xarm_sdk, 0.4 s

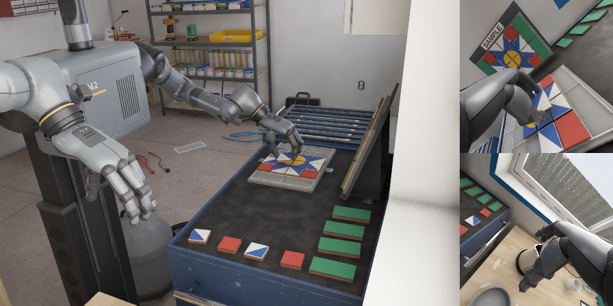R 418 -332 272, -1 0 -100, 100 0 -1, 96, tips 17 -13 122, 29 106 123, 6 107 125, -18 107 121. L 466 335 61, 18 7 -98, -98 -1 -18, 40, tips 17 -16 124, 26 -72 125, 6 -72 124, -13 -42 57. Base. Camera 844 -728 597, -43 80 -42, 89 45 -7
right.set_servo_cartesian([418.0, -331.8, 271.8, -179.7, 0.0, 90.1])
right.set_gripper_position(850)
right.move_thumb(16.9, -12.7, 121.9)
right.move_index(29.1, 106.0, 123.5)
right.move_middle(5.6, 107.0, 124.6)
right.move_ring(-18.0, 106.8, 121.1)
left.set_servo_cartesian([465.9, 335.2, 61.4, -169.5, 3.8, -88.9])
left.set_gripper_position(352)
left.move_thumb(16.6, -15.9, 124.0)
left.move_index(25.8, -72.1, 124.9)
left.move_middle(5.6, -72.2, 124.4)
left.move_ring(-13.5, -42.2, 56.9)
base.move(0.0, 0.0, 0.0)

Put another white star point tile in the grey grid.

right.set_servo_cartesian([418.0, -332.2, 271.6, -179.7, 0.1, 90.1])
right.move_thumb(16.8, -12.7, 121.9)
left.set_servo_cartesian([414.8, 392.5, 55.6, -166.7, 5.0, -89.3])
left.set_gripper_position(222)
left.move_thumb(17.4, -25.6, 122.5)
left.move_index(25.8, -67.1, 124.0)
left.move_middle(5.6, -67.6, 123.6)
left.move_ring(-13.3, -41.4, 57.4)
